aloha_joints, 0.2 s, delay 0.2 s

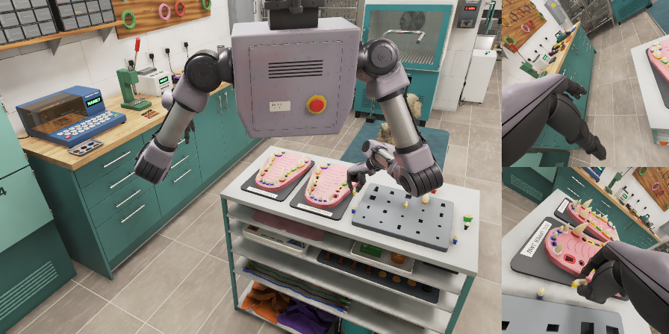R joints -26 23 109 47 -53 -46, 299 -301 81, 0 0 -100, 73 68 0, 1, tips 14 34 124, 21 55 126, 5 44 66, -12 41 58, -27 38 53. L joints -6 35 124 25 -76 19, 444 380 298, 0 0 -100, -100 0 0, 96, tips 15 12 123, 26 -105 124, 5 -106 125, -16 -106 122, -40 -102 103. Torso joints 702. Base. Camera -872 98 922, 85 2 -52, -1 -100 -5
[-0.112, 0.610, 2.162, 0.441, -1.329, 0.335, 1.00, 0.015, 0.012, 0.123, 0.026, -0.105, 0.124, 0.005, -0.106, 0.125, -0.016, -0.106, 0.122, -0.040, -0.102, 0.103, -0.451, 0.395, 1.901, 0.813, -0.930, -0.804, 0.01, 0.014, 0.034, 0.124, 0.021, 0.055, 0.126, 0.005, 0.044, 0.066, -0.012, 0.041, 0.058, -0.027, 0.038, 0.053, 0.702, 0.000, 0.000, 0.000]

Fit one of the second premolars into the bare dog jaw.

[-0.112, 0.610, 2.161, 0.443, -1.329, 0.335, 1.00, 0.015, 0.012, 0.123, 0.026, -0.105, 0.124, 0.005, -0.106, 0.125, -0.016, -0.106, 0.122, -0.040, -0.102, 0.103, -0.187, 0.088, 1.765, 0.586, -1.111, -0.862, 0.00, 0.018, 0.050, 0.119, 0.020, 0.038, 0.118, 0.005, 0.044, 0.063, -0.012, 0.041, 0.057, -0.027, 0.039, 0.052, 0.702, 0.000, 0.000, 0.000]
